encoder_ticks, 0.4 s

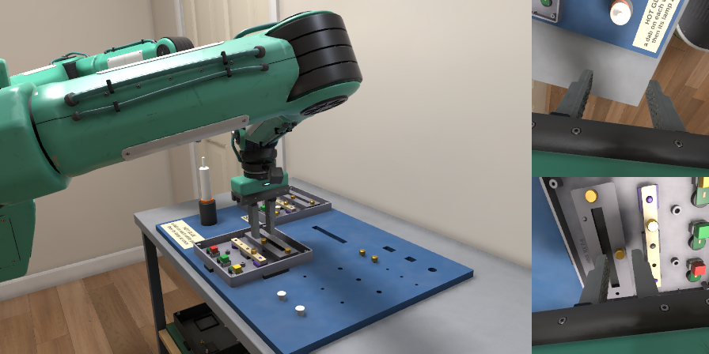R joints 102 16 -115 98 -81 67 -15, 553 -14 65, 0 0 -100, -100 -4 0, 25. L joints 100 58 -87 118 100 -97 -20, 497 270 221, 0 -1 -100, -99 -17 0, 60. Torso joints 578. Base. Camera 156 -785 438, 45 85 -28, 87 -48 -5
3213,2234,741,3161,1129,2815,1876,25,3188,2709,1056,3388,3187,942,1821,60,578,0,0,2048

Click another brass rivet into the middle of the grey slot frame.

3211,2232,740,3159,1129,2814,1881,0,3187,2709,1056,3388,3187,942,1820,60,578,0,0,2048
